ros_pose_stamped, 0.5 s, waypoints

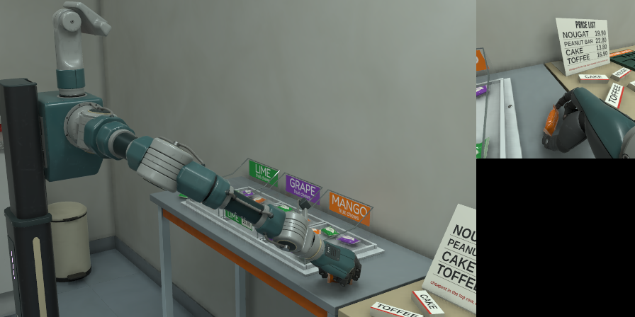R 493 -620 14, 40 39 -83, 71 -70 1, 39, tips 15 10 124, 14 83 125, 6 44 68, -10 42 60, -22 41 54. Base. Camera -481 -1747 713, 50 82 -26, 85 -52 -1
pose: {position: {x: 0.4931, y: -0.6199, z: 0.0140}, orientation: {x: -0.882, y: -0.371, z: -0.270, w: 0.106}}
gripper: {position: 0.0389}
thumb: {thumb_x: 0.0153, thumb_y: 0.0098, thumb_z: 0.1244}
index: {index_x: 0.0145, index_y: 0.0831, index_z: 0.1254}
middle: {middle_x: 0.0062, middle_y: 0.0442, middle_z: 0.0676}
ring: {ring_x: -0.0101, ring_y: 0.0416, ring_z: 0.0602}
little: {little_x: -0.0219, little_y: 0.0408, little_z: 0.0545}
base: {forward: 0.0000, left: 0.0000, turn_left: 0.000}

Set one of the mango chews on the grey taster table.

pose: {position: {x: 0.4843, y: -0.6289, z: 0.0132}, orientation: {x: -0.881, y: -0.375, z: -0.268, w: 0.104}}
gripper: {position: 0.0234}
thumb: {thumb_x: 0.0156, thumb_y: 0.0150, thumb_z: 0.1244}
index: {index_x: 0.0148, index_y: 0.0779, index_z: 0.1253}
middle: {middle_x: 0.0062, middle_y: 0.0442, middle_z: 0.0679}
ring: {ring_x: -0.0102, ring_y: 0.0417, ring_z: 0.0603}
little: {little_x: -0.0208, little_y: 0.0400, little_z: 0.0543}
base: {forward: -0.0004, left: -0.0009, turn_left: 0.000}
